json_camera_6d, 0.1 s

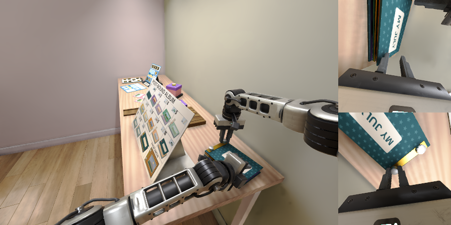R 251 124 640, 0 87 49, -100 2 -3, 18. L 262 202 493, 78 19 59, 40 -88 -25, 30. Base. Camera 1277, 0 -87 -49
{"right": {"position": [0.251, 0.124, 0.640], "rotation": [0.038, 0.493, -0.869, -0.999, 0.019, -0.034], "gripper": 0.018}, "left": {"position": [0.262, 0.202, 0.493], "rotation": [-0.474, -0.437, 0.764, 0.405, -0.879, -0.252], "gripper": 0.030}, "base": [0.000, 0.000, 0.000]}

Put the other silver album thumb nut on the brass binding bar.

{"right": {"position": [0.251, 0.128, 0.643], "rotation": [0.038, 0.493, -0.869, -0.999, 0.018, -0.034], "gripper": 0.000}, "left": {"position": [0.260, 0.205, 0.496], "rotation": [-0.476, -0.437, 0.763, 0.413, -0.877, -0.245], "gripper": 0.030}, "base": [0.000, 0.000, 0.000]}
